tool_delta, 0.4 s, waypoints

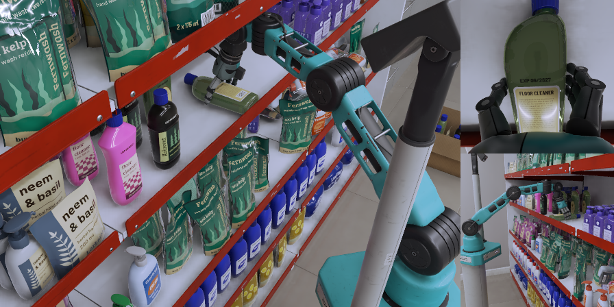R -34 764 1187, -26 95 17, 54 0 84, 82, tips 0 -50 122, 19 48 123, 0 47 123, -19 45 123. Camera 1188, 0 64 77, 100 0 0

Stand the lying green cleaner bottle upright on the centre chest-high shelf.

R501499497501502500482t500534497i500480500m500480500r500482500
